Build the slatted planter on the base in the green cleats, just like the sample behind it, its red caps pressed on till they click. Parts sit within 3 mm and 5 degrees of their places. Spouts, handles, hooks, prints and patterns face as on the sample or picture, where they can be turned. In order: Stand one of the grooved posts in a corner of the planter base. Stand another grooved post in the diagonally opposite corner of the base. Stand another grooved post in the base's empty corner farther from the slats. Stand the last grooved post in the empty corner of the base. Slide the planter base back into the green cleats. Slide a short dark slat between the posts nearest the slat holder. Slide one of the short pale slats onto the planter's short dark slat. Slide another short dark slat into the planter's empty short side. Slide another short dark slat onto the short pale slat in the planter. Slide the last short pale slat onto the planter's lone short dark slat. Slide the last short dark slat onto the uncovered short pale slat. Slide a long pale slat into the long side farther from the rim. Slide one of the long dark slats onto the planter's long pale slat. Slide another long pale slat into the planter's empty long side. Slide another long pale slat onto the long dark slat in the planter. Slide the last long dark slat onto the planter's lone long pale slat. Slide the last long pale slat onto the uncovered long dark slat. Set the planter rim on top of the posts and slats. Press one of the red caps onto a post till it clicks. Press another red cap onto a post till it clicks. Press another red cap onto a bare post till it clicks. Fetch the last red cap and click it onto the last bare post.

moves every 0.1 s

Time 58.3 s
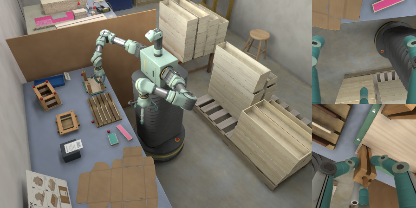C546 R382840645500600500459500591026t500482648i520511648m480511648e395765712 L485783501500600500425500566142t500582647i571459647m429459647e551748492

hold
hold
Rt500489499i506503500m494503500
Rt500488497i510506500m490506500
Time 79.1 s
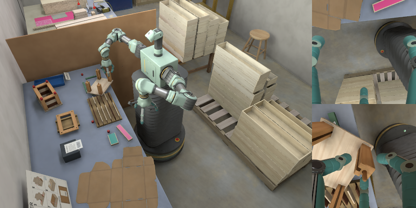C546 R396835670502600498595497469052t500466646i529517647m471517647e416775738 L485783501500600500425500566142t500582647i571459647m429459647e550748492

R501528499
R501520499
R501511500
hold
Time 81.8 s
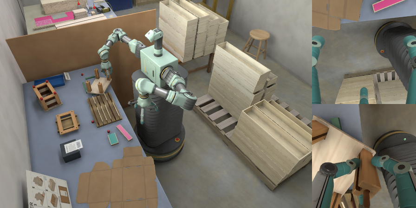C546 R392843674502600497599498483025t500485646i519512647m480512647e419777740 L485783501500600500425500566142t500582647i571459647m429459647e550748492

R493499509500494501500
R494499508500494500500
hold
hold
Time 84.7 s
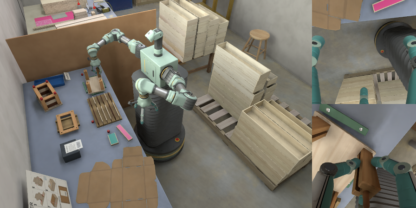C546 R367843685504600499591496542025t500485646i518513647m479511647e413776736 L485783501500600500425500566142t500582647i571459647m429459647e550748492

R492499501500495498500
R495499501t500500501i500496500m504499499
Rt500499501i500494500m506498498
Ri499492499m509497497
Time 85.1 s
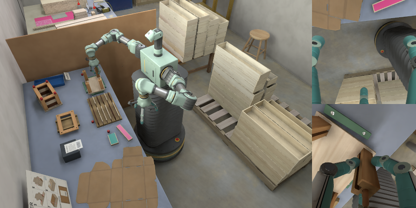C546 R365843686507600499589495546027t500483648i520512647m479511648e412775734 L485783501500600500425500566142t500582647i571459647m429459647e550748492

Rt500503499i496491497m511497495
Rt500505497i494494496m512496494
Rt500508496i491496496m513496494
R501499500
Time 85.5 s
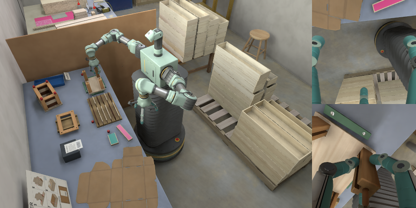C546 R364844686506600499589495545025t500482647i521508647m482511646e412775734 L485783501500600500425500566142t500582647i571459647m429459647e550748492

hold
Rt500503499i495504499m500499500
Rt500505499i493506499m501498501
Rt500506499i491508499
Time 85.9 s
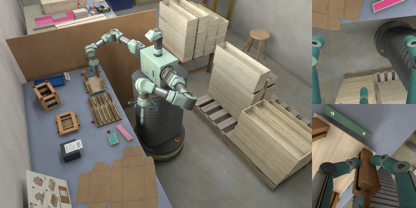C546 R365844686506600499589495545026t500484647i520511647m479512647e412775734 L485783501500600500425500566142t500582647i571459647m429459647e550748492

Rt500507499i490506498m505495500
Rt500505498i491502497m509493497
Rt500502498i492496497m514492495
hold
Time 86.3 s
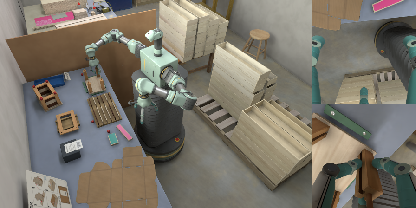C546 R364843686506600499589495546025t500487647i517516647m477512649e412775734 L485783501500600500425500566142t500582647i571459647m429459647e550748492

hold
R499499501t500497500i501493499
R497499501t500497501i501491499
R496500501i500490498
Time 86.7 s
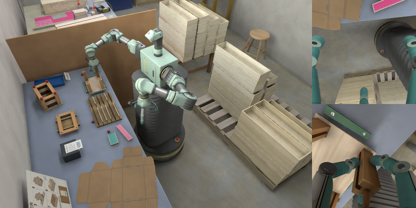C546 R364844686506600499589495546025t500482647i522508647m481509648e411775734 L485783501500600500425500566142t500582647i571459647m429459647e550748492

R496499501t500502500i496494498
R497499501t500506498i491499497
R497499502t500511497i486503497
R497499502
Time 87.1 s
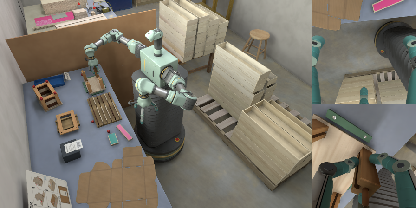C546 R362844686506600499589495545024t500482648i521508647m482509648e411775734 L485783501500600500425500566142t500582647i571459647m429459647e550748492

R497499502
R497500501t500501498i497502499
R497500501i496501499
R497500501t500500497i495501498
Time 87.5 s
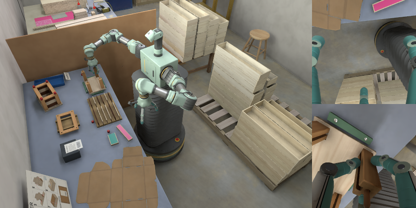C546 R361844686506600499589495546025t500484647i520511647m480510648e410775733 L485783501500600500425500566142t500582647i571459647m429459647e550748492

R497499501i492499497
Rt500502498i490496495
Rt500503500i489494494
R499499501
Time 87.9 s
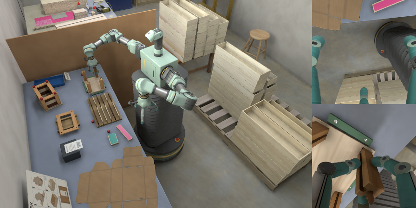C546 R361844687507600499589494545025t500484645i519513647m480510648e410775733 L485783501500600500425500566142t500582647i571459647m429459647e550748492

hold
hold
R499498501500498501500t500500501i499497500
R499498502500496501500t500499502i499495501
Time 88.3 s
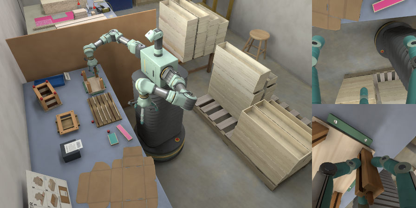C546 R361844687507600499589494545024t500485646i519513646m480510648e410775733 L485783501500600500425500566142t500582647i571459647m429459647e550748492

R498498502500495501500i498493500
R498499503500495501500i495492499
R498499503500495501500t500501500i493492497
R498499502500495501500t500501499i491494496
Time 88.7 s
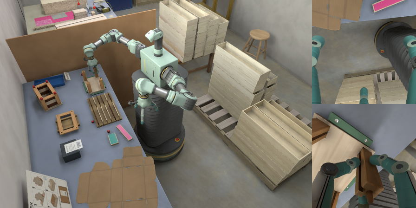C546 R361844687507600499586495550025t500484648i520509648m480510648e410775733 L485783501500600500425500566142t500582647i571459647m429459647e550748492

R498499502500495500500
R498499501
R499499500
hold
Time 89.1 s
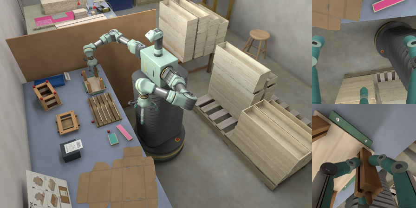C546 R361844688507600500584494554024t500484647i519507647m479510648e410775733 L485783501500600500425500566142t500582647i571459647m429459647e550748492

R500498499i499504499
R500498498t500502498i498508498
Rt500503498i497510497
Rt500503498i495508497
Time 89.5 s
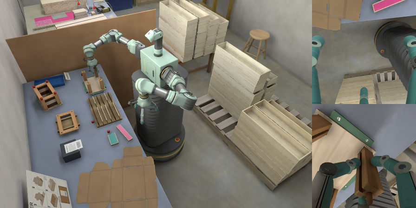C546 R361844687507600500584494554025t500485646i520513646m479509648e409775732 L485783501500600500425500566142t500582647i571459647m429459647e550748492

Ri494504498
Rt500502500i494497499
hold
hold
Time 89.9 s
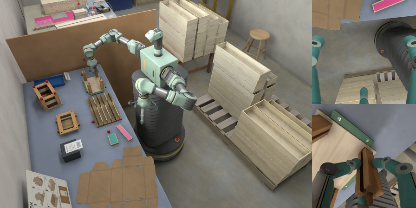C546 R361844687507600500584494554025t500485646i518516646m479509648e410775732 L485783501500600500425500566142t500582647i571459647m429459647e550748492

R501500501
R501501500
hold
R501500500t500499500i500492500
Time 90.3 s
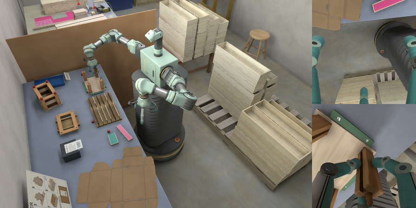C546 R361845687507600500584494554025t500485647i518515646m479508648e410775732 L485783501500600500425500566142t500582647i571459647m429459647e550748492

Ri500488500
R501499501t500498500i499485500
Ri495487499
Rt500489500i507499500m492505500
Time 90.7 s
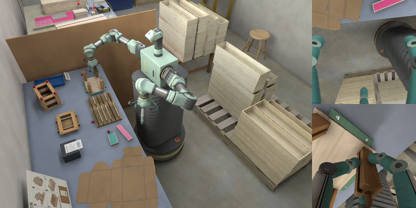C546 R361845687507600500584494554024t500483647i522504648m481510648e410775733 L485783501500600500425500566142t500582647i571459647m429459647e550748492

Rt500487498i509507499m489505499
Rt500487497i505511498m490503498
Rt500485499i507512499m488505499
Rt500492501i505509500m494504500
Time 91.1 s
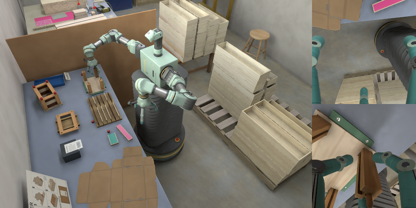C546 R361845687507600500584494554044t500470645i527510646m472514647e410775733 L484783501500600500425500566142t500582647i571459647m429459647e550748492

Rt500496502i504506501m498503500
Rt500501501i501503500
hold
hold
hold
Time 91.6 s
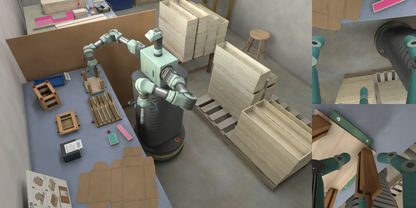C546 R361845687507600500584494554056t500464646i531517646m468518647e410775733 L485783501500600500425500566142t500582647i571459647m429459647e550748492

R503493500500498503500
R504488501500497505500
R505484501500496506500
R505485502500496505500
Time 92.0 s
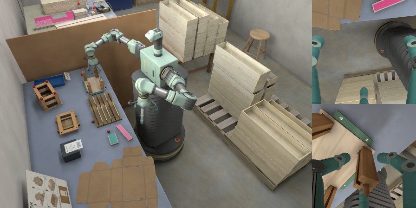C546 R362842687502600500582499557056t500464646i531517646m468518647e412775735 L485783501500600500425500566142t500582647i571459647m429459647e550748492

hold
hold
R501498500
hold
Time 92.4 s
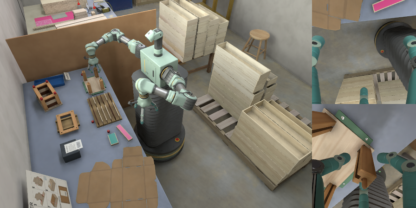C546 R362840687500600500581500559056t500464646i531517646m468518647e413775736 L485783501500600500425500566142t500582647i571459647m429459647e550748492

hold
Rt500510500i491495500m509496500
Rt500516500i489494500m512494500
Rt500517500i489494500m512494500
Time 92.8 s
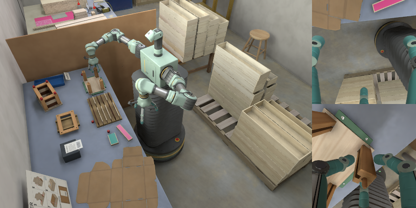C546 R362840687500600500581500559042t500472647i525514647m474515647e413775736 L485783501500600500425500566142t500582647i571459647m429459647e550748492

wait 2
Rt500503500i495498500m505497499
Rt500505499i493496499m507495498
Rt500506499i491495498m509494497
Rt500507498i489495497m511493496
R501499500t500508497i488495495m512493495
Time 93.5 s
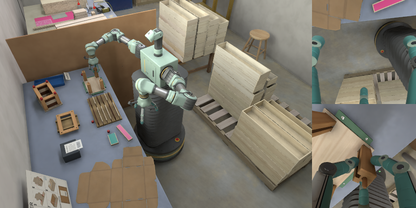C546 R362840687500600500581500559026t500482648i520511648m480511648e413775736 L485783501500600500425500566142t500582647i571459647m429459647e550748492

Rt500509495i487494493m513493493
hold
hold
R501498500500504500500
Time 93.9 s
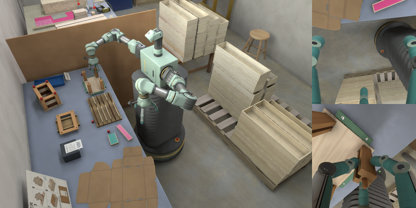C546 R362840687500600500581500559025t500482647i519511647m480511647e413775736 L485783501500600500425500566142t500582647i571459647m429459647e550748492

R501497500500507500500
R501497500500511500500
R501498500500511500500
R501498500500510500500
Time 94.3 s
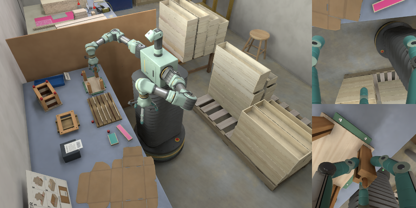C546 R362840687500600500587500550025t500482647i519511647m480511647e413775736 L485783501500600500425500566142t500582647i571459647m429459647e550748492

R501498500500507500500
hold
hold
hold
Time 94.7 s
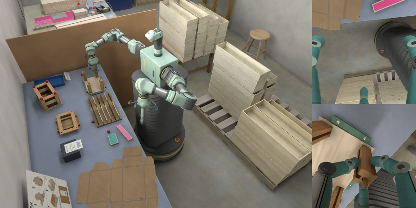C546 R362840687500600500589500545025t500483646i519511647m480511647e413775736 L485783501500600500425500566142t500582647i571459647m429459647e550748492

R501500501
R501501501500501501500
R501502501
R501503500
R501502500500500500500
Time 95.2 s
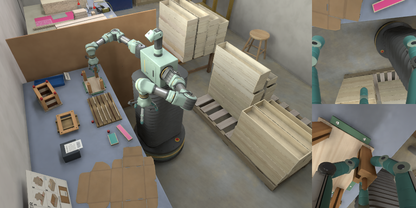C546 R362840687500600500590500544025t500483646i519511647m480511647e413775736 L485783501500600500425500566142t500582647i571459647m429459647e550748492

hold
hold
Rt500489500i507504500m493504500
Rt500486498i511506499m489506499
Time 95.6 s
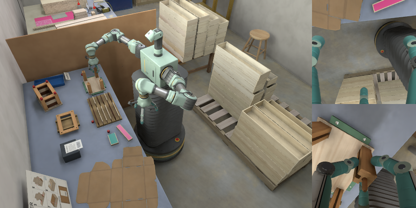C546 R362841687500600500590500544031t500479646i521512647m478512646e413775736 L485783501500600500425500566142t500582647i571459647m429459647e550748492

Rt500489496
Rt500490500i508505500m492505500
Rt500497502i501501501m500501501
Rt500500503i498499501m503499501
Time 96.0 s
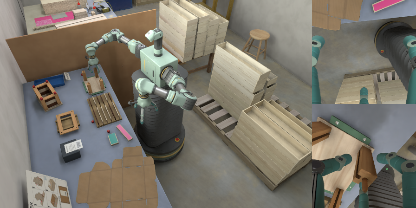C546 R362841687500600500590500544052t500467645i530517646m470517646e413775736 L485783501500600500425500566142t500582647i571459647m429459647e550748492

Ri496498500
Rm503499500
Rt500501500
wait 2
R501488500
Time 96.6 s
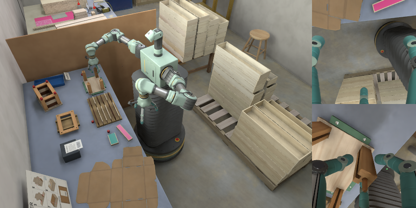C546 R362841687500600500590500544045t500470647i526515646m474515647e413775736 L485783501500600500425500566142t500582647i571459647m429459647e550748492

R501476500
R501458499
R502448496
R502447481
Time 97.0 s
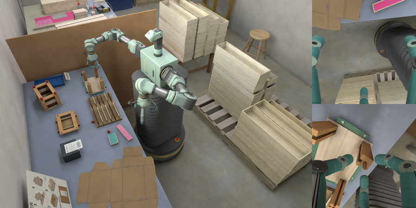C546 R362830687500600500590500544045t500470647i526515646m474515647e413774736 L485783501500600500425500566142t500582647i571459647m429459647e550748492

R503455464e479484477
R503472447e472482469
R503488437500501500500
R504499433
